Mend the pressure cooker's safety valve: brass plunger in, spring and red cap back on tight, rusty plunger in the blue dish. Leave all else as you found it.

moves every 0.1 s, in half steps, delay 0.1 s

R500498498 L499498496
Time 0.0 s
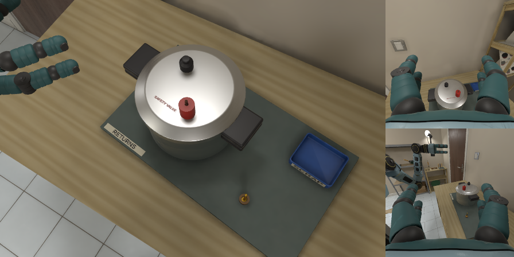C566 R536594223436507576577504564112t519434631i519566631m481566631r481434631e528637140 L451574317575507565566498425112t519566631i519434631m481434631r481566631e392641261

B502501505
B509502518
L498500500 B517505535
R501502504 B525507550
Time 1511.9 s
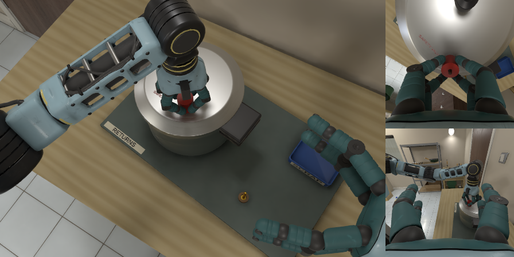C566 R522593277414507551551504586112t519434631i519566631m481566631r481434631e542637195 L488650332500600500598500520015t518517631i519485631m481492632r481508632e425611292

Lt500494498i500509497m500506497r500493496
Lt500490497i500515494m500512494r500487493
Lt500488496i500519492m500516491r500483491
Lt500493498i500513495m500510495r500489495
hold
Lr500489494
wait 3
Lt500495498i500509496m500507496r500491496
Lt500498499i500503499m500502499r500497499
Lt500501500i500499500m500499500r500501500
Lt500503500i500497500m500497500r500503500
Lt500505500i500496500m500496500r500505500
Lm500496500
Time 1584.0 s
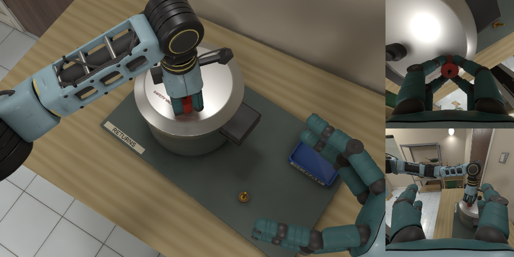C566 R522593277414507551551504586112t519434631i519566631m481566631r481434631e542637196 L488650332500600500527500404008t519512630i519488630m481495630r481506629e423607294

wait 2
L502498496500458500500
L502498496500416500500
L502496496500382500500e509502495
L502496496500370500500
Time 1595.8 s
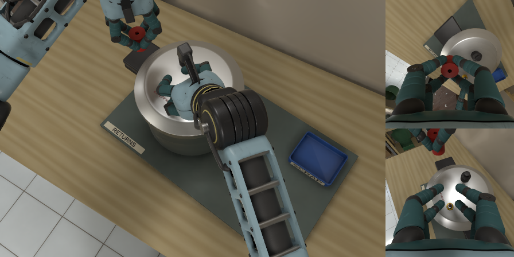C566 R487639334464567565587500549020t519482631i519518631m481518631r481482631e525621226 L467630356500600500598500521008t519512630i519487631m481494631r481508630e421593297

R500548498 Li502511495m502509496r502494497
R500550496 Li502511495m502509496r502494497
R500542496 Li502511496m502509496r502494498
R500526496 Li502511496m502509496r502494498
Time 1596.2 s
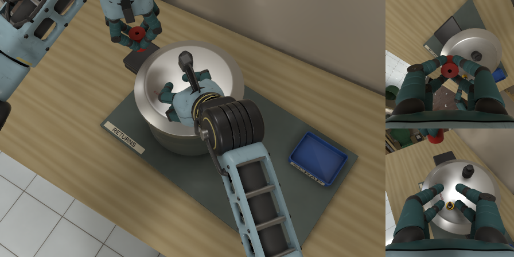C566 R487646335463567565587500549020t519482631i519518631m481518631r481482631e524623225 L467630356500600500598500521008t519512630i519488630m481494631r481508630e421593297

Li502511496m502509496r502494498
Li502511495m502509496r502494497
Rt500505500i500495500m500495500r500505500 Li502511495m502509496r502494497
Rt500506500 Li502511495m502509496r502494497
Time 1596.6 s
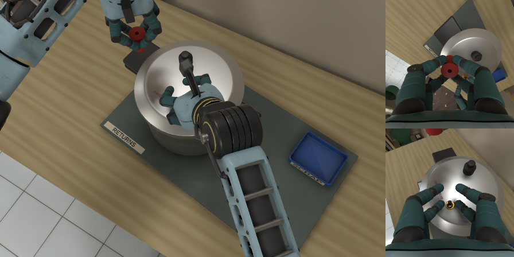C566 R487648335464567565587500549018t519483631i519517631m481517631r481483631e524624225 L467630356500600500598500521008t519512630i519488630m481494631r481508630e421593297

Rt500506500i500495500m500495500r500505500 Li502511495m502508496r502494497
Rt500506500i500495500m500495500r500505500 Li502511496m502508496r502494498
Rt500506500i500495500m500495500r500505500 Li502511496m502508496r502494498
Rt500506500i500495500m500495500r500505500 Li502511495m502509496r502494497
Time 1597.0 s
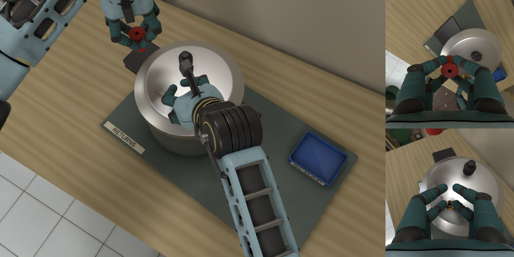C566 R487648335464567565587500549004t519491631i519511631m481512631r481488631e524624225 L467630356500600500598500521008t519512630i519487630m481494631r481508630e421593297

Rt500505500i500495500m500500499r500500499 Li502511495m502509496r502494497
Ri500495500m500500499r500500499 Li502511495m502509496r502494497
Rt500502499i500497499m500494498r500506498 Li502511495m502509496r502494497
Rt500503498i500496498m500493498r500507498 Li502511495m502509496r502494497
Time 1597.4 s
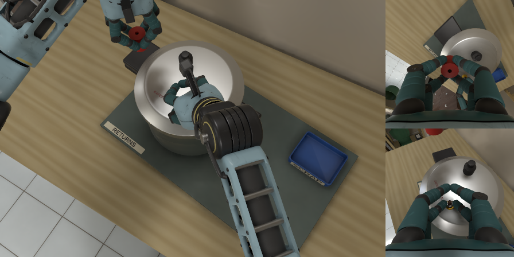C566 R487648335464567565587500549000t519495631i519508631m481511631r481488631e524624225 L467630356500600500598500521008t519512630i519488630m481494631r481508629e421593297

Rm500493498 Li502511495m502508496r502494497
Ri500497498 Li502511496m502508496r502494498
Li502511495m502508496r502494498
Li502511496m502508497r502494498
Li502511496m503508497r502494498
R502492496 Li502511495m503508496r502494497
R500478496 Lt499491496i502511495m503509496r503495497
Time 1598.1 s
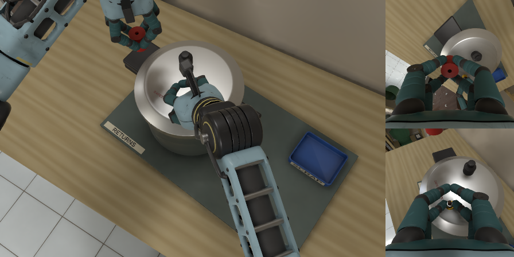C566 R487648335464567565587500549000t519495631i519508631m481511631r481488631e524624225 L467630356500600500598500521009t519512630i519487630m481493631r481508630e421593297

R500458496 Li502511495m503509496r503495497
R500438496 Lt499492497i502511496m503508497r503495498
R500422496e501474514 Li503511495m503508496r503494498
R503414494 Li503511495m503509496r503494498
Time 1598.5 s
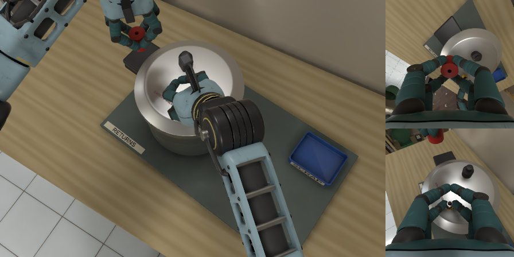C566 R487641334464567565587500549000t519495631i519508631m481511631r481488631e525621226 L467630356500600500598500521008t519512630i519487630m481493631r481508629e421593297

R512424481500502500500 Li503511495m503509496r503494498
R531446453500506500500 Li503511496m503508497r503494498
R552474423500512500500 Li503511496m503508497r503494498
R568496398500516500500 Li503511495m503508496r503494497
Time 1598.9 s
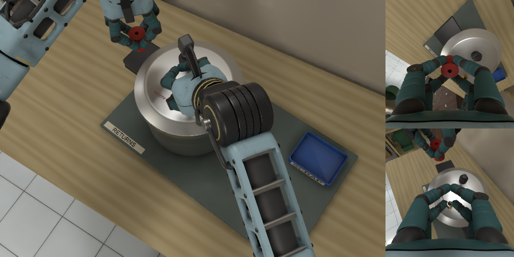C566 R490630331465567565588500548000t519495631i519508631m481511631r481488631e530621224 L467630357500600500598500521008t519512630i519487630m481493631r481508630e421593297

R575512387500518500500e565556410 Li503511495m503509496r503495498
R576526385500518502500e560556399 Li503511495m503509496r503495498
R573544391498518502500e551554392 Li503511495m503508496r503495497
R568566398498518500500e543550390 Li503511495m503508496r503494497
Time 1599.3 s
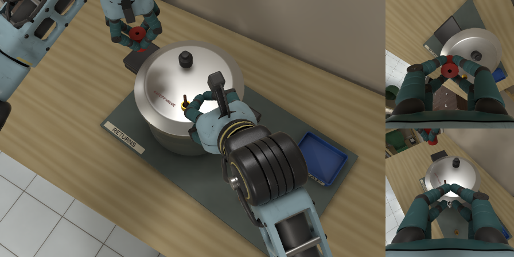C566 R502632313472566569592500538000t519495631i519508631m481511631r481488631e541630208 L467630356500600500598500521008t519512630i519487630m481494631r481508630e421593297

R559588409498516500500e531546388 L498498496i503511496m503508496r503494498
R550606424498514500500e518542393 Li503511496m503508497r503494498
R540620436498512500500e508536400 Li503511496m503508497r503494498
R534626445498510500500t500502499e499530409 Li503511495m503508496r503495497
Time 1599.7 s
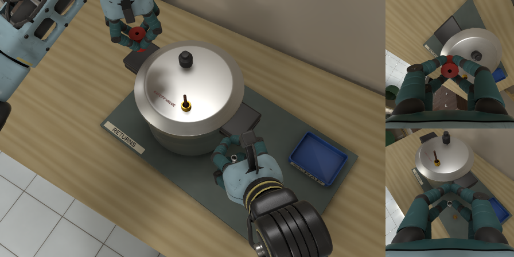C566 R512646300478566571596500530000t519495631i519508631m481511631r481488631e545637190 L467630356500600500598500521008t519512630i519487630m481493631r481508630e421593297

R531626449498510500500e494526419 Li503511495m503509496r503495498
R529622453500508500500 Li503511495m503509496r503495498
R524606458500508500500 Li503511495m503508496r503494497
R519584468 Li503511495m503508496r503494497
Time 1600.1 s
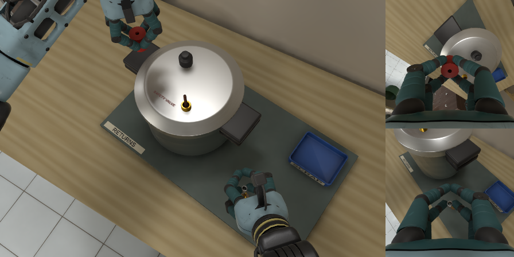C566 R517666292481567572597500525000t519495631i519508631m481511631r481488631e544641177 L467630356500600500598500521008t519512630i519487630m481494631r481508630e421593297

R512554477500504498500 Li503511495m503508496r503494497
R507530487 Li503511495m503508496r503495498
Li503511495m503508496r503495498
Li503511495m503508496r503495498
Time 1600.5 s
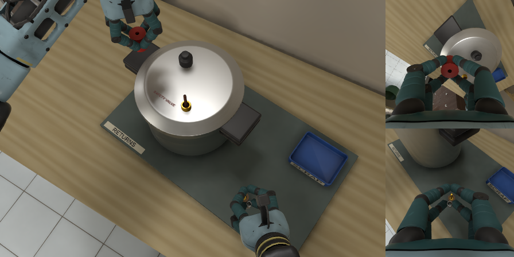C566 R519675289483567573597500522000t519495631i519508631m481511631r481488631e543642173 L467630356500600500598500521008t519512630i519487630m481494631r481508629e422593297

Li503511496m503508497r503495498
Li503511496m503508497r503495498
Li503511496m503508497r503495498
Ri500497499 Li503511495m503508496r503495498
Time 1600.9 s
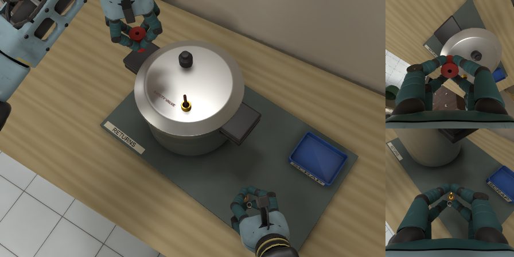C566 R519676288484567573597500522000t519495631i519508631m481511631r481488631e543642173 L467630356500600500598500521008t519512630i519487630m481494631r481508630e422593297

R498498500 Li503511495m503508496r503495498
Li503511495m503508496r503495498
R498498500 Li503511496m503508497r503495498
R498498500 Li503511496m503508497r503495498
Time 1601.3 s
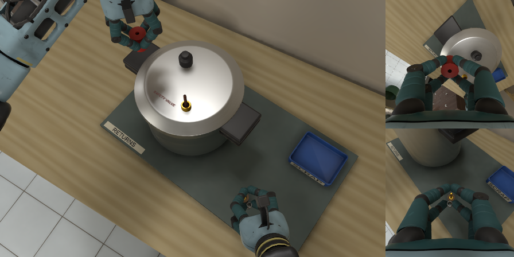C566 R519676289484567573597500522000t519495631i519508631m481511631r481488631e543642173 L467630356500600500598500521008t519512630i519487630m481494631r481508630e422593297

Li503511496m503508497r503495498
Li503511495m503508496r503495498
Li503511495m503508496r503495498
Li503511495m503508496r503495498
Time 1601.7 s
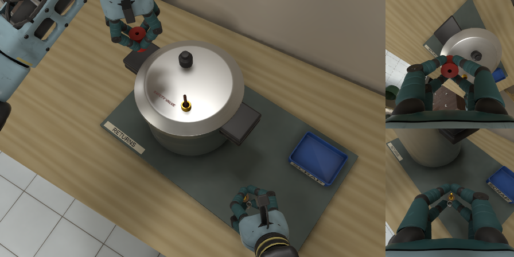C566 R519676289484567573597500522000t519495631i519508631m481511631r481488631e543642173 L467630356500600500598500521008t519512630i519487630m481494631r481508630e422593297

R499500510 Li503511495m503508496r503495498
R498500524 Li503511495m503508496r503495498
R497502536 Li503511495m503508496r503495498
R496502540 Li503511496m503508497r503495498
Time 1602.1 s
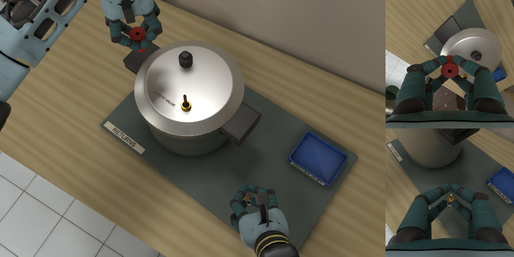C566 R519676291484567573597500522000t519495631i519508631m481511631r481488631e542642177 L467630356500600500598500521008t519512630i519488630m481494631r481508630e422593297

R495502532 Li503511496m503508497r503495498
R496502520 Li503511496m503508497r503495498
R497502510 Li503511495m503508496r503495498
R500504502 Li503511495m503508496r503495498
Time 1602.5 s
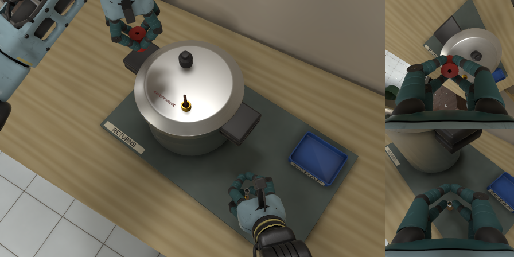C566 R519676296483567572597500522000t519495631i519508631m481511631r481488631e541643181 L467630356500600500598500521008t519512630i519487630m481494631r481508630e421593297

R500506500 Li503511495m503508496r503495498
R500508498 Li503511495m503508496r503495498
R498510498 Li503511495m503508496r503495498
R498514498 Li503511495m503508496r503495498
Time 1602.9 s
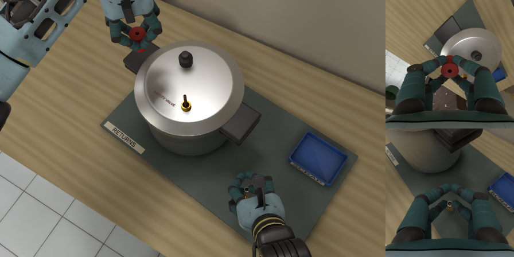C566 R519678297484567573597500522000t519495631i519508631m481511631r481488631e540643181 L467630356500600500598500521008t519512630i519488630m481494631r481508630e421593297

R498524498 Li503511495m503508496r503495498
R500538498 Li503511496m503508497r503495498
R500548498 Li503511496m503508497r503495498
R500552498 Li503511496m503508497r503495498
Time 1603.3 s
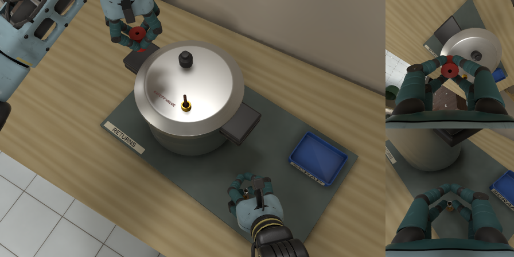C566 R519682297484567573597500522000t519495631i519508631m481511631r481488631e539644181 L467630356500600500598500521008t519512630i519487630m481494631r481508630e421593297

R498542496 Li503511495m503508496r503495498
R498526496t500501499 Li503511495m503508496r503495498
R498512498t500498499i500500499m500496498r500504498 Li503511495m503508496r503495498
Rt500492500i500505500m500502499r500498499 Li503511495m503508496r503495498
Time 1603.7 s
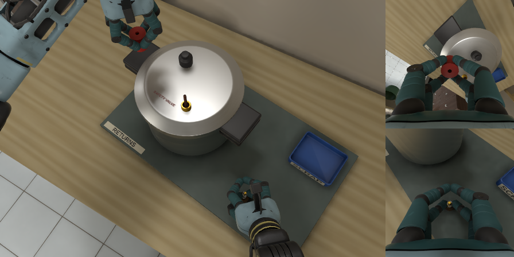C566 R519689297483567573597500522000t519495631i519508631m481511631r481488631e538644181 L467630356500600500598500521008t519512630i519487630m481494631r481508630e421593297

R500502498t500489501i500509501m500506500r500494500 Li503511495m503508496r503495498
Rt500490501i500509501m500506500r500494500 Li503511495m503508496r503495498
Rm500505500 Li503511495m503508496r503495498
Li503511495m503508496r503495498
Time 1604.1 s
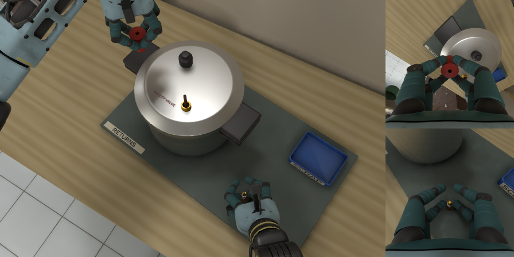C566 R519689297484567573597500522016t519484631i519516631m481516631r481483631e538644181 L467630356500600500598500521008t519512630i519488630m481494631r481508630e421593297

Rm500501500 Li503511496m503508497r503495498
Li503511496m503508497r503495498
Lt499491496i503511495m503508496r503495498
Li503511495m503508496r503495498
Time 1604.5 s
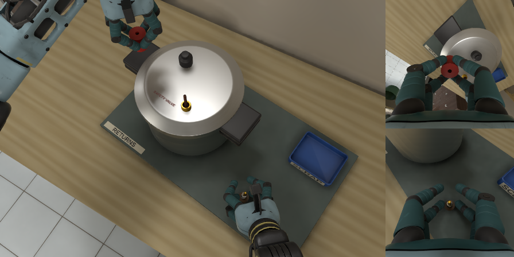C566 R519689297484567573597500522019t519482631i519518631m481518631r481482631e538644181 L467630356500600500598500521008t519512630i519487630m481494631r481508630e421593297

Li503511495m503508496r503495498
Li503511495m503508496r503495498
Li503512495m503508497r503495498
Li503512495m503508497r503495498
R498492498 Li503512495m503508497r503495498
R498478498 Li503512495m503508496r503495498
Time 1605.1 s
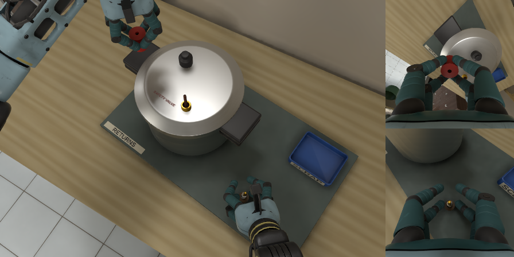C566 R519689297484567573597500522019t519482631i519518631m481518631r481482631e538644181 L467630356500600500598500521008t519512630i519487630m481493631r481508630e421593297

R500456498 Li503512495m503508496r503495498
R500428498e510492505 Li503512495m503508496r503495498
R496404504 Li503512495m503508496r503495498
R487386513498496500500 Li503512495m503508496r503495498
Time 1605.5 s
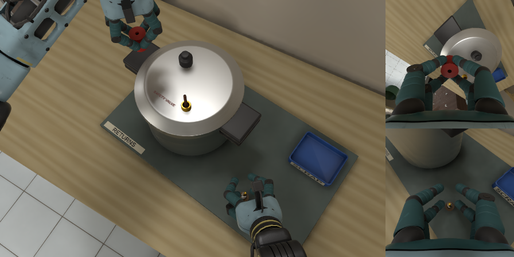C566 R519679297484567573597500522019t519482631i519518631m481518631r481482631e540643181 L467630356500600500598500521008t519512630i519487630m481494631r481508630e421593297

R480376522498492500500 Li503512495m503508496r503495498
R475370530496490500500 Lt499492497i503512495m503508497r503495498
R471370533496488500500 Li503512495m503508497r503495498
R469372533496488500500 Li503512495m503508496r503495498
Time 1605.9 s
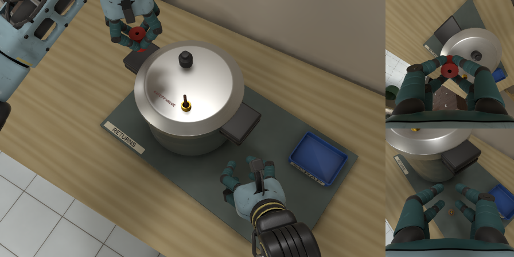C566 R515659301481568571596500527020t519482631i519518631m481518631r481482631e543639189 L467630356500600500598500521008t519512630i519487630m481493631r481508630e421593297

R466372535496486500500e500460584 Li503511495m503508496r503495498
R464376539496486498500 Li503511495m503508496r503495498
R455388550496484498500 Li503512495m503508496r503495498
R441412567496482498500 Li503511495m503508496r503495498
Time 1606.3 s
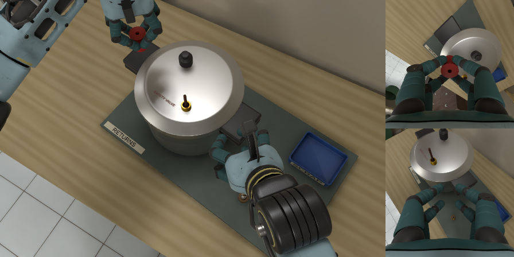C566 R509639308476570567594500534020t519482631i519518631m481518631r481482631e543632204 L467630356500600500598500521008t519512630i519487630m481494631r481508630e421593297

R426442581496480498500 Li503511495m503508496r503495498
R417474590496478498500 Li503511495m503508496r503495498
R415498592496480498500e425450591 Li503511496m503508497r503495498
R421516589496484498500 Li503511496m503508497r503495498
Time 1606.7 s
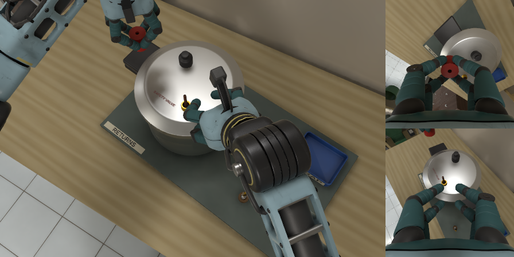C566 R497633323469572562589500545020t519482631i519518631m481518631r481482631e534622220 L467630356500600500598500521008t519512630i519487630m481494631r481508630e421593297

R434524578498488500500 Li503511496m503508497r503495498
R452524558 Li503512495m503508496r503495498
R472520537502498500500 Li503512495m503508496r503495498
Li503512495m503508496r503495498
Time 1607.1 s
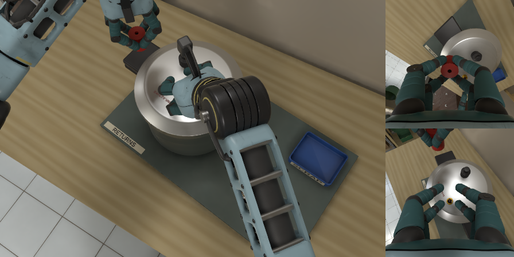C566 R488637334466574558587501550020t519482631i519518631m481518631r481482631e524616229 L467630357500600500598500521008t519512630i519487630m481494631r481508630e421593297

R495506506 Li503512495m503508496r503495498
Li503512495m503508496r503495498
Li503512495m503508496r503495498
Li503512495m503508497r503495498
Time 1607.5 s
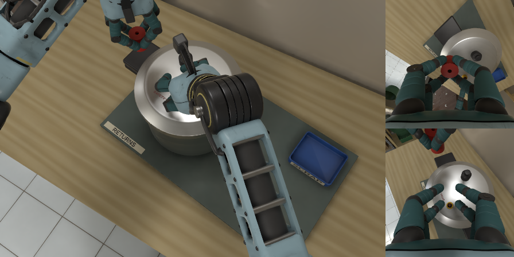C566 R487637335466573559587500550020t519482631i519518631m481518631r481482631e523616230 L467630356500600500598500521008t519512630i519487630m481494631r481508630e421593297

Li503512495m503508497r503495498
Li503512495m503508497r503495498
R503500494 Li503512495m503508496r503495498
Li503512495m503508496r503495498
Li503512495m503508496r503495498
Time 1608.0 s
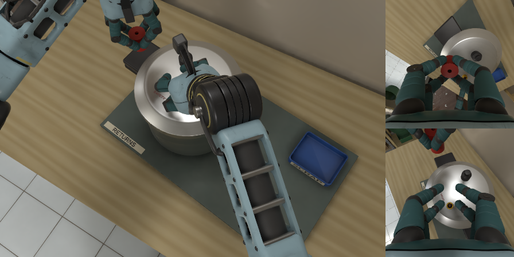C566 R487638335466573559587500550020t519482631i519518631m481518631r481482631e523616230 L467630356500600500598500521008t519512630i519487630m481494631r481508630e421593297

R502498496 Li503512495m503508496r503495498
Li503512495m503508496r503495498
Li503512495m503508496r503495498
Li503512495m502508497r503495498
Li503512495m502508497r503495498
R501508494 Li503512495m502508497r503495498
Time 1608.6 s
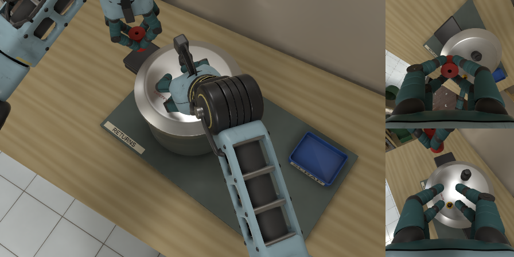C566 R487638335466573559587500550020t519482631i519518631m481518631r481482631e523616230 L467630356500600500598500521008t519512630i519487630m481494631r481508630e421593297

R501520494 Li503512495m502508496r503495498
R501528494 Li503512495m502508496r503495498
R500530496 Li503512495m502508496r503495498
R500524496 Li503512495m502508496r503495498
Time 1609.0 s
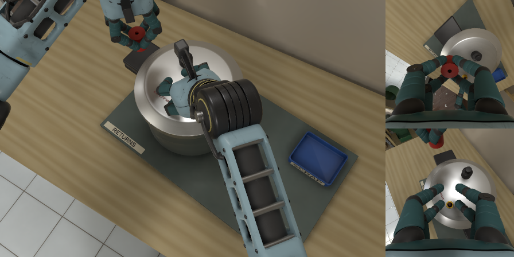C566 R487642335466573559587500550020t519482631i519518631m481518631r481482631e523618229 L467630356500600500598500521008t519512630i519487630m481494631r481508630e421593297

Li503512495m502508496r503495498
Li503512495m502508496r503495498
Rt500505500i500494500m500495500r500505500 Li503512495m502508497r503495498
Li503512495m502508497r503495498
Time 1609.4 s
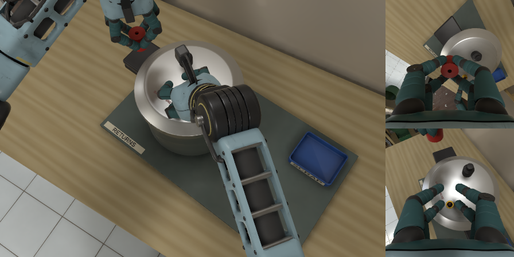C566 R487644335466573559587500550018t519483631i519517631m481517631r481483631e523618228 L467630356500600500598500521008t519512630i519487630m481494631r481508630e421593297

Rt500506500i500494500m500495500r500505500 Li503512495m502508497r503495498
Rt500506500i500494500m500495500r500505500 Li503512495m502508496r503495498
Rt500506500i500494500m500495500r500505500 Li504512495m502508496r503495498
Rt500506500i500494500m500495500r500505500 Li504512495m502508496r503495498
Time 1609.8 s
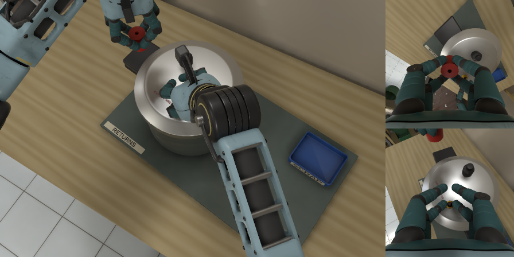C566 R487644335466573559587500550002t519491631i519509632m481511631r481489631e523618228 L467630356500600500598500521008t519512630i519487630m481494631r481508630e421593297

Rt500505500i500495500m500495500r500505500 Li504512495m502508496r503495498
Rt500502499i500497499m500498499r500503499 Li504512495m502508496r503495498
Rt500503498i500494497m500495497r500505497 Li504512495m502508496r503495498
Li504512495m502508497r503495498
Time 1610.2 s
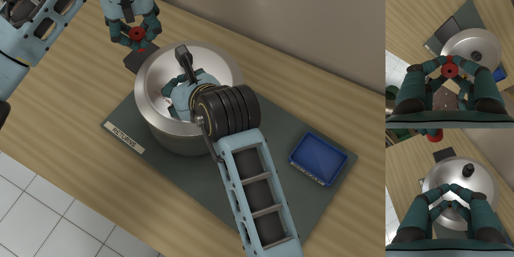C566 R487643335466573559587500550000t519494631i519507632m481510631r481491631e523618228 L467630356500600500598500521008t519512630i519487630m481494631r481508630e421593297

Rm500495498 Li504512495m502508497r503495498
Li504512495m502508497r503495498
Li504512495m502508496r503495498
Li504512495m502508496r503495498
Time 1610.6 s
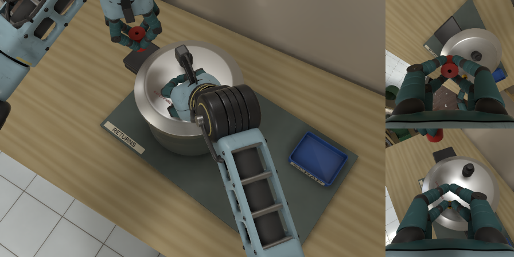C566 R487644335466573559587500550000t519494631i519506631m481510631r481491631e523618228 L467630356500600500598500521008t519512630i519487630m481494631r481508630e421593297

Li504512495m502508496r503495498
R502492496 Li504512495m502508496r503495498
R502476496t500502499i500496498 Li504512495m502508496r503495498
R502458496 Li504512495m502508497r503495498
R502442496 Li504512495m502508497r503495498
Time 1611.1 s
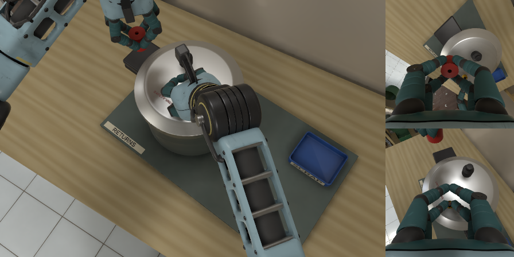C566 R487642335466573559587500550000t519493631i519506631m481509631r481491631e523617229 L467630356500600500598500521008t519512630i519487630m481494631r481508630e421593297

R519440490502504500500 Li504512495m502508497r503495498
R550452479506512501500e532506483 Li504512495m502508496r503495498
R586472466510520501500e550530461 Li504512495m502508496r503495498
R613488457512524503500t500502499 Li504512495m502508496r503495498
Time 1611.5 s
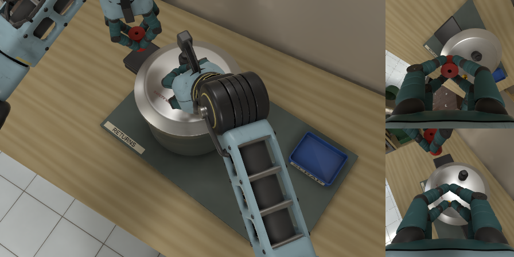C566 R492633333468572562589499546000t519493631i519506631m481509631r481491631e528617227 L467630356500600500598500521008t519512630i519487630m481494631r481508630e421593297

R629496452514528503500i500497498 Li504512495m502508496r503495498
R634500449514530503500 Li504512495m502508496r503495498
R634508449516530504500e558540423 Li504512495m502508496r503495498
R633516451516530504500e550540420 Li504512495m502508497r503495498
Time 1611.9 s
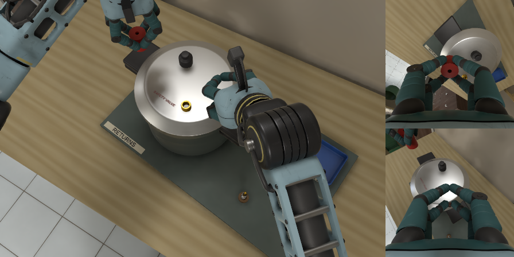C566 R512632326478566571595498532000t519494631i519507631m481509631r481491631e539624215 L467630356500600500598500521008t519512630i519487630m481494631r481508630e421593297

R631532451516530504500e540540418 Li504512495m502508497r503495498
R627548452514530501500e532538419 Li504512495m502508497r503495498
R619564455514530501500 Li504512495m502508496r503495498
R611578459514530501500 Li504512495m502508496r503495498
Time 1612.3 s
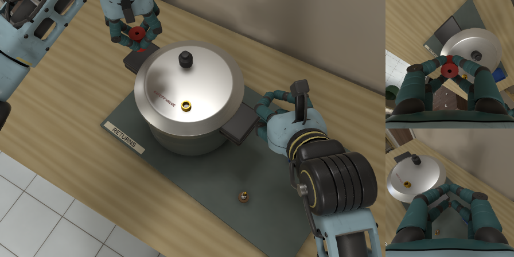C566 R534637319489560580599498515000t519494631i519507631m481509631r481491631e545631201 L467630356500600500598500521008t519512630i519487630m481494631r481508630e421593297

R600592462514528503500 Li504512495m502508496r503495498
R592602463512526501500 Li504512495m502508496r503495498
R584608466512524501500 Li504512495m502508496r503495498
R575608469510522501500 Li504512495m502508497r503495498
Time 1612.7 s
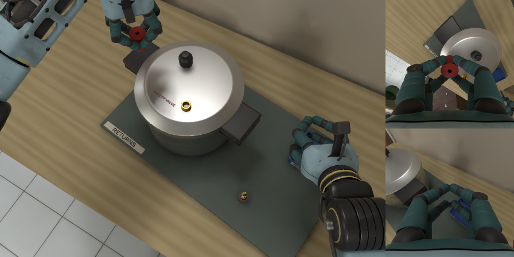C566 R551652313501553584600499500000t519494631i519507631m481509631r481491631e546636190 L467630356500600500598500521008t519512630i519487630m481494631r481508630e421593297

R565596472510520501500 Li504512495m502508497r503495498
R550576479508516501500 Li504512495m502508497r503495498
R532550485 Li504512495m502508496r503495498
R517526492 Li504512495m502508496r503495498
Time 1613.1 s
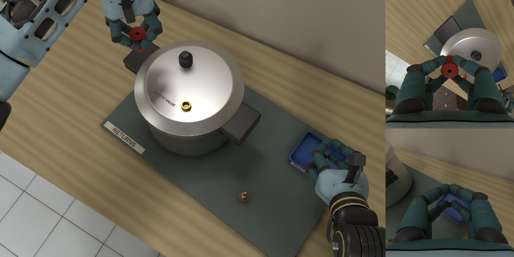C566 R561667309509549587599500490000t519494631i519507631m481509631r481491631e544639185 L467630356500600500598500521008t519512630i519487630m481494631r481508630e421593297

Li504512495m502508496r503495498
Li504512495m502508496r503495498
Li504512495m502508496r503495498
Li504512495m502508496r503495498
